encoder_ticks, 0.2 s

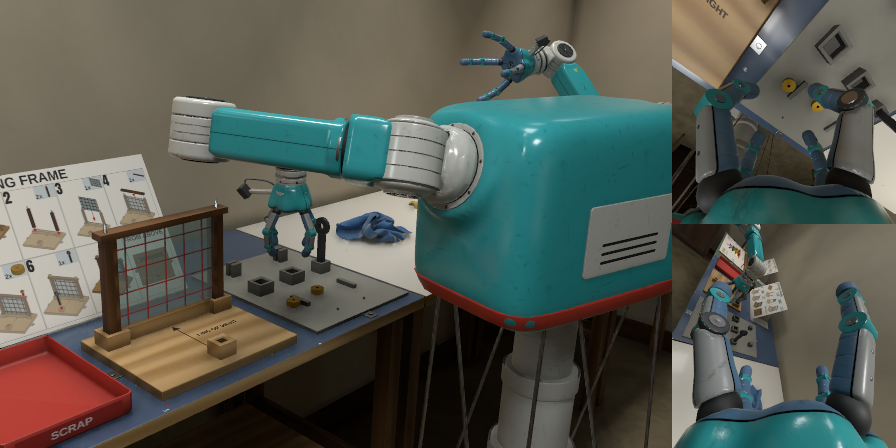R joints 49 50 7 81 -53 87 -139, 497 -288 451, 10 99 -7, 99 -10 7, 126, tips 0 -73 123, 72 0 123, 0 72 123, -72 0 123. L joints 78 61 -79 109 -90 80 78, 438 237 131, 0 0 -100, 97 24 0, 71, tips 0 42 123, 42 0 123, 0 -42 123, -42 0 123. Torso joints 462. Base. Camera -737 916 599, 79 -53 -30, -55 -84 4
2601,2615,2123,2969,1445,3037,462,126,0,-73,123,72,0,123,0,72,123,-72,0,123,2940,2743,1149,3286,1018,2953,2932,71,0,42,123,42,0,123,0,-42,123,-42,0,123,462,0,0,2048

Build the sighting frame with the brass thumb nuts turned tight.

2601,2615,2123,2969,1445,3037,462,126,0,-73,123,72,0,123,0,72,123,-72,0,123,2891,2695,1123,3254,954,2907,2950,70,0,42,123,43,0,123,0,-42,123,-42,0,123,462,0,0,2048
